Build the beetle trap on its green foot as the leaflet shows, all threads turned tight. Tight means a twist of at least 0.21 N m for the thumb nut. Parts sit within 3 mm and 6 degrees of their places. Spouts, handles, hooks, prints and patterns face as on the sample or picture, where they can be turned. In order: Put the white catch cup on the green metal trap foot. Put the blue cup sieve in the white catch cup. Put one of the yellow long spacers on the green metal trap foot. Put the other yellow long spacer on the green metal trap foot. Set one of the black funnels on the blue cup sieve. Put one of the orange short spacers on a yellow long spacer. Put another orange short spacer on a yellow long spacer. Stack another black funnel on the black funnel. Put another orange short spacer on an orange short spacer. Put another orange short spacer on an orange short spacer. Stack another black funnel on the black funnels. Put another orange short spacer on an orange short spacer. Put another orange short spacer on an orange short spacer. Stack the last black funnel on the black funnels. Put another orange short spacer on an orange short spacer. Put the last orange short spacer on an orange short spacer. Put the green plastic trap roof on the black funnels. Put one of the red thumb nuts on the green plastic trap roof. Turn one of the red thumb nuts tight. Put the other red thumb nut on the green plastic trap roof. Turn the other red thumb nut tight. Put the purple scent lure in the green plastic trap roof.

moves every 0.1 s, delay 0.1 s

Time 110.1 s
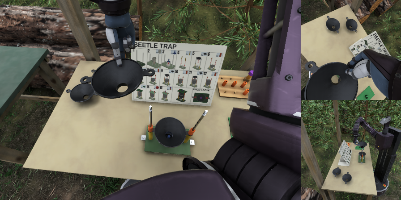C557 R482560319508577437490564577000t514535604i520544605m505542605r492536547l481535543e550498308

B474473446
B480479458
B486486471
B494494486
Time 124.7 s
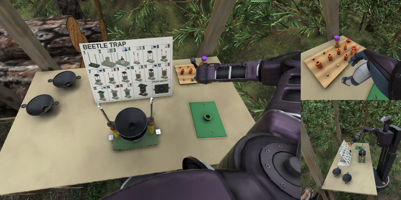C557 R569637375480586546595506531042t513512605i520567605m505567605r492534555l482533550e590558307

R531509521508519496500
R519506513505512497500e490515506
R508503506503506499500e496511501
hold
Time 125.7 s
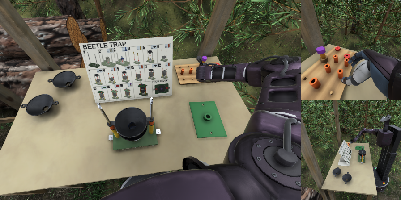C557 R579640382493583556599500512042t513512605i520567605m505567605r492534555l482533550e586564309

hold
hold
R498504503t500505500i500495500m500495500
R498509507499500499500
R497515511m500495500
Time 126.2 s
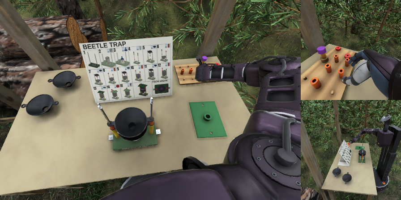C557 R579642383493583556599500512036t513515605i520563605m505563605r492534555l482533550e584565310

R497518513t500504500i500496500m500495500e483518507
R497517512t500505500i500496500m500495500
R499513508i500496500m500495500
R499507504t500505500i500496500m500495500
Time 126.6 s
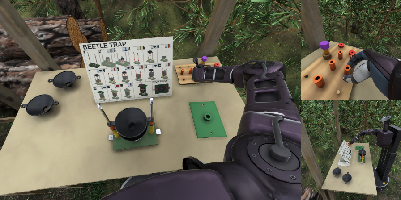C557 R578648388494583555599500512026t513520605i520559605m505558605r492534555l482533550e578571313

Rt500505500i500496500m500495500
Rt500505500i500496500m500495500
Rt500505500i500496500m500495500
Rt500505500i500496500m500495500
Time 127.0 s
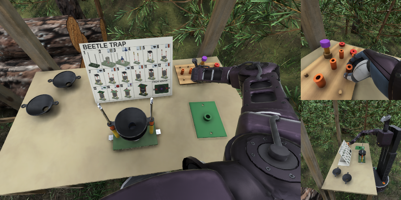C557 R578649389494583555599500512016t513525605i520554605m505552605r492534555l482533550e577572313

Rt500501500i500496500m501500500
Ri500496500m500500499
R499498500i500495500
R499491500t500506499i500499500m500497499
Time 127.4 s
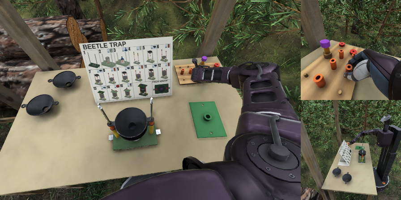C557 R578649389494583555599500512014t513525605i520550605m505552605r492534555l482533550e577572313

R499482499t500511497i499499499m500495499r500500499l500500499
R496467498500498500500t501512497i499499499m500494499r500500497l501500498
R490456498500495500500i499497499m499494498
R476449496500488500500i500496498m499493497l501500498
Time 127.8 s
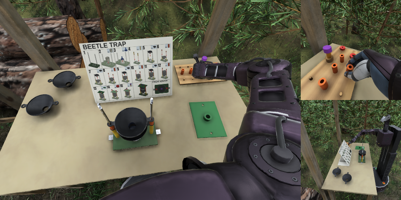C557 R576638388492583555599500515011t513528605i520551605m505552606r492534553l482533548e583565311

R463449494500481500500t500510497i499495498m499492497r500500498l500500498
R454449493500476499500t500511496i499494498r500500498e517476490
R452449492499474499500t500512496m500492497r500500498l500500498e513479492
R452451488499473500500r500500498e513480491
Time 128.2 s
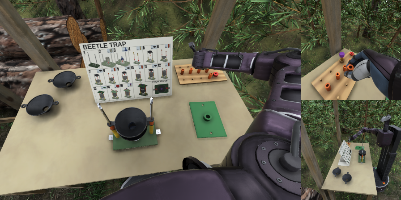C557 R560618386477584550590499543010t513528605i519550605m505551606r492533551l482533546e590556307

R452452484499472500500r500500498l500501498
R452455478500469500500r500500498
R453457474500467499500
R453460468499465499500
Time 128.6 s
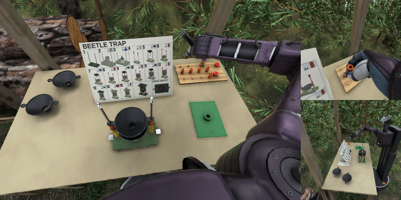C557 R540599378460584536565499576010t513528605i519550605m505551606r492533549l482534544e595550303

R455462465499464499500r500501499l500501499
R457465461499463500500
R460467457499462500500
R465470454500462499500
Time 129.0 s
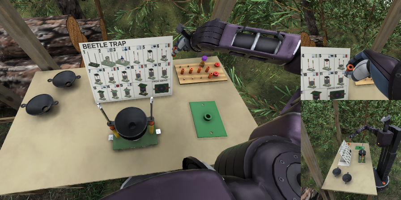C557 R523585362449585512521499598010t513528605i519550605m505551606r492534548l482535543e599547298

R468472451500462499500t499512496m500492496r499501499l500501499
R472476449500462500500
R474479447499462500500
R478483448500462499500
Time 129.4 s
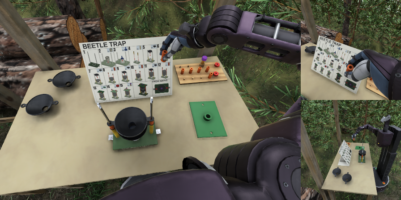C557 R512575341451586486470499595010t513528605i519549605m505551606r491535547l482536543e601545295

R480488448500462499500e500494499
R482494448500461500500
R484500449499462500500
R487504454499466499500
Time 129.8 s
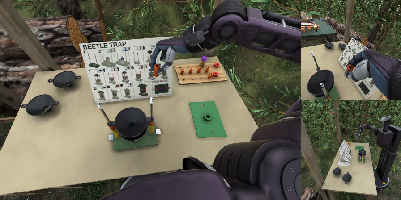C557 R506573320466587465427499568010t513528605i519549605m505551605r491535547l482536543e600544296

R489504460500470499500
R492503471500478500500
R495502482499487500500
R497501491499494500500t500511497i500497499m500493497r500501500
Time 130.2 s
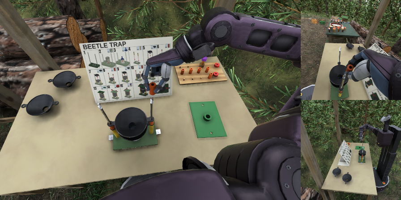C557 R504574307479587456409499541010t513528605i519549605m505551605r491535547l482536543e598544300

Rt500509498i500498500
Ri500498499l500499500
Rm499494497
hold
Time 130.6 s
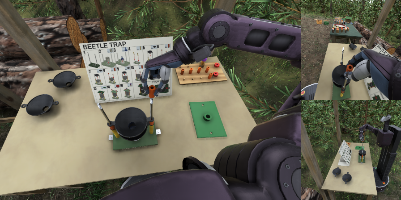C557 R503574306480587455408499540011t513527605i520549605m506551605r491536547l481535543e597544300

R499502499501500500500
R498505498502500499500
R498507497502500499500
R498507498501500499500
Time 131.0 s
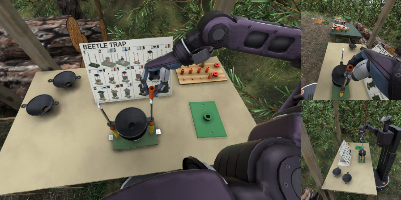C557 R503576306481588457408499540011t513527605i520550605m505551605r491536547l481535543e597545300

R499507499
R499507500
R499506500
hold
